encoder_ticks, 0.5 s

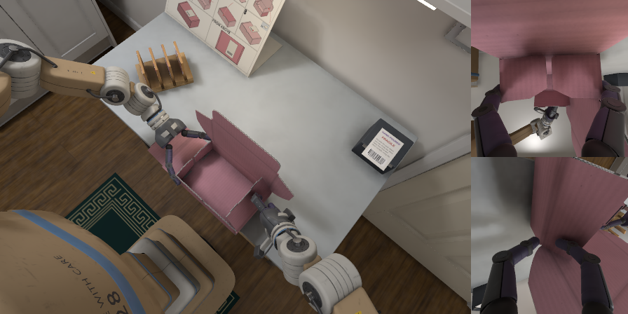R joints 78 40 -99 110 -37 -20 50, 430 -104 942, 35 51 -79, -20 86 47, 25, tips 0 -25 146, 0 17 145. L joints 61 41 -99 77 -20 36 -49, 396 114 890, 0 -88 -47, 100 0 0, 126, tips 0 84 139, 0 -80 141. Torso joints 571. Base. Camera 256 -121 1670, 27 20 -94, 67 -74 4
2936,2502,919,3296,1626,1823,2621,25,0,-25,146,0,17,145,2741,2513,926,2925,1817,2455,1486,126,0,84,139,0,-80,141,571,0,0,2048

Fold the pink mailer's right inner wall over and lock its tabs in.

2939,2287,871,3344,1378,1427,2917,39,0,-25,146,0,31,148,2741,2510,926,2923,1816,2457,1486,126,0,76,143,0,-69,146,571,0,0,2048
